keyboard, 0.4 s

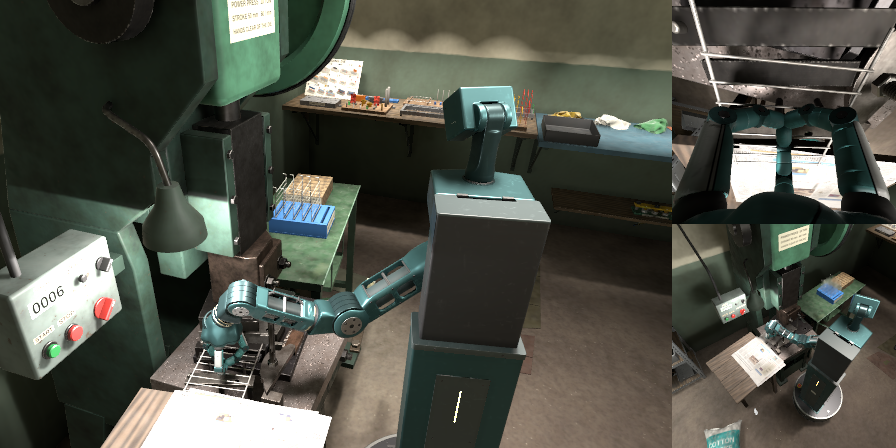R -255 894 896, -1 100 -5, 86 -2 -51, 1, tips 0 -8 136, 7 4 137, -9 5 137. Base. Camera 1754, 1 47 88, 100 -3 0

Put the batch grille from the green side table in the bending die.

> a2 f8 w16 i3 x1
